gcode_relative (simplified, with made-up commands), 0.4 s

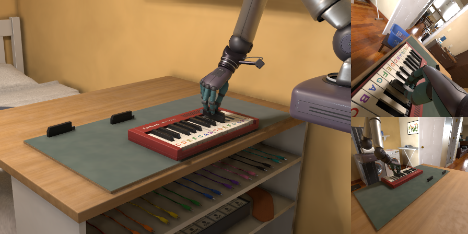R 465 58 75, 10 5 -99, -3 100 4, 6, tips 15 36 124, 24 57 125, 6 57 125, -10 43 56, -22 42 51. Base. Camera -355 1107 496, 65 -69 -32, -72 -69 3

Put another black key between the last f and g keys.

G91 G1 X-1.9 Y-0.2 Z-9.1 A0.0 B0.5 C0.1 S0.0
